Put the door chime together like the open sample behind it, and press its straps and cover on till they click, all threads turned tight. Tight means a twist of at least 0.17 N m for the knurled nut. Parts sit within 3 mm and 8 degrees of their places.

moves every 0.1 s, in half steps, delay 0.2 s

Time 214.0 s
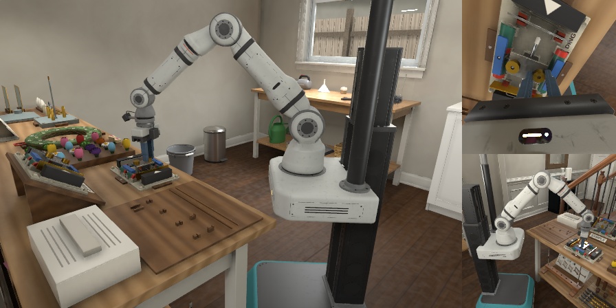C519 R422602526500600500535500594023e496487516

R500500500500622500500
R500500500500624500500
R500500500500624500500
R500500500500624500500
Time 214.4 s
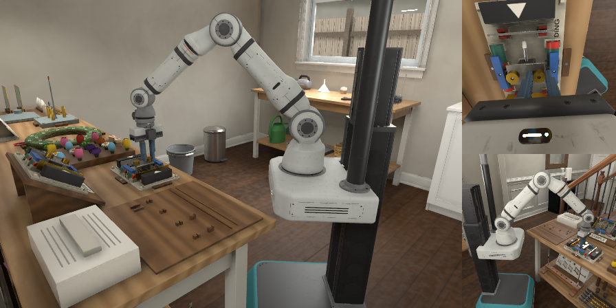C519 R422602526500600500591500541023e496487516

R500500500500626500500
R499500498500626500500
R499500498500624500500
R499500498500624500500
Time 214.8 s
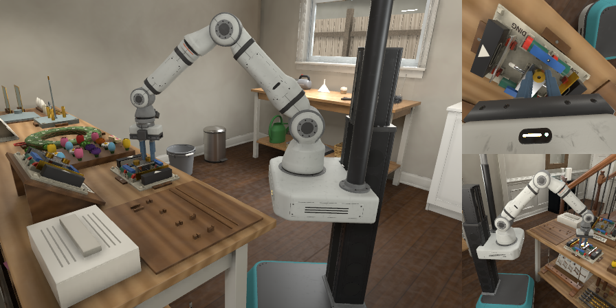C519 R423602526500600500594500465023e496487517

R499500498501626502500
R499500498501626502500
R499500498500624500500
R499500498500624500500
